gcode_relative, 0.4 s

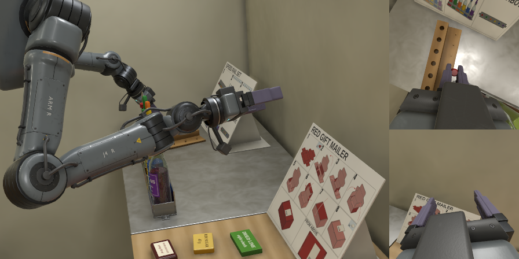R 460 -365 422, 99 -13 3, -13 -87 47, 94. L 555 536 148, 53 -1 -85, -3 -100 0, 15. Base. Camera -253 -1412 788, 42 85 -32, 88 -47 -9

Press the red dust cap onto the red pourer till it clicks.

T2 G91 G1 X-23.4 Y-27.5 Z89.6 A0.2 B-0.1 C3.5 S0.0
